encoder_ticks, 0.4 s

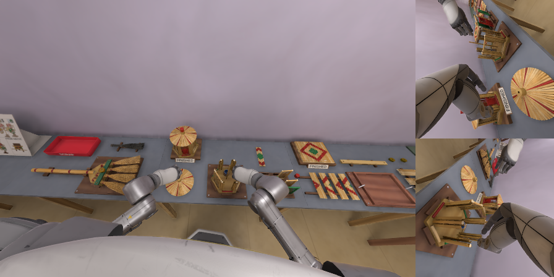R joints -7 22 -38 127 10 -54 -51, 467 -112 192, 64 -11 -76, 16 99 -1, 4, tips 16 36 134, 17 65 135, 7 47 80, -11 43 71. L joints -19 38 -34 130 -3 -40 -29, 420 240 185, 61 27 -74, -40 92 -1, 25, tips 14 -22 134, 16 -80 135, 7 -47 80, -11 -43 71. Torso joints 943. Base. Camera 128 11 856, 63 9 -78, 14 -99 0
1966,2303,1618,3490,2164,1430,1466,4,16,36,134,17,65,135,7,47,80,-11,43,71,1830,2479,1657,3522,2013,1592,1717,25,14,-22,134,16,-80,135,7,-47,80,-11,-43,71,943,0,0,2048

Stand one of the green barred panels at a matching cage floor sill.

1898,2185,1678,3448,1963,1434,1552,4,16,36,134,17,65,135,7,47,80,-11,43,71,1830,2479,1657,3520,2013,1593,1717,25,14,-22,134,16,-79,135,7,-47,80,-11,-43,71,943,0,0,2048
